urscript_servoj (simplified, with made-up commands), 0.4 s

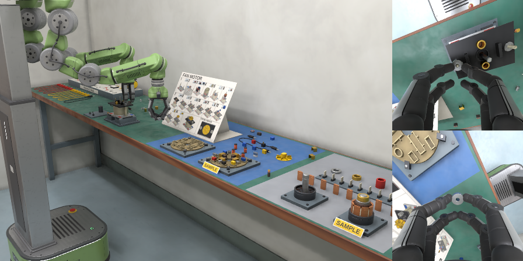R joints 34 -20 71 54 131 133 -52, 409 -424 110, -1 0 -100, -86 51 1, 17, tips 18 -16 147, 18 16 146, -18 6 143, -18 -6 143. L joints -40 -5 74 32 45 -127 -26, 434 -101 132, -1 0 -100, 35 94 0, 11, tips 18 14 147, 18 -13 146, -18 -14 147, -18 14 147. Torso joints 750. Base. Camera -642 -2010 641, 60 74 -30, 78 -63 -2
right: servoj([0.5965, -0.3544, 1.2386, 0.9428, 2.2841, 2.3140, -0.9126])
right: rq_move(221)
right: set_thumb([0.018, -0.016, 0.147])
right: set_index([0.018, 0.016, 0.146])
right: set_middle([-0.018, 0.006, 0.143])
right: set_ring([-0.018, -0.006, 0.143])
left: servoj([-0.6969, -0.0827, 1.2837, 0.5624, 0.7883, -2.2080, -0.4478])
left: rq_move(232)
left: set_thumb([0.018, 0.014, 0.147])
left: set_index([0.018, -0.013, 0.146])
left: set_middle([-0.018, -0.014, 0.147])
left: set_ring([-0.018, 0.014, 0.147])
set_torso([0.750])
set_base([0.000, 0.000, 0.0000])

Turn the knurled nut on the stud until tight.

right: servoj([0.5950, -0.3546, 1.2400, 0.9427, 2.2819, 2.3164, -0.9127])
right: rq_move(251)
right: set_thumb([0.018, -0.004, 0.143])
right: set_index([0.019, -0.001, 0.140])
right: set_middle([-0.018, 0.000, 0.140])
right: set_ring([-0.018, -0.001, 0.140])
left: servoj([-0.7378, -0.0763, 1.1710, 0.7129, 0.8268, -2.2851, -1.3336])
left: rq_move(228)
left: set_thumb([0.019, 0.014, 0.147])
left: set_index([0.018, -0.015, 0.147])
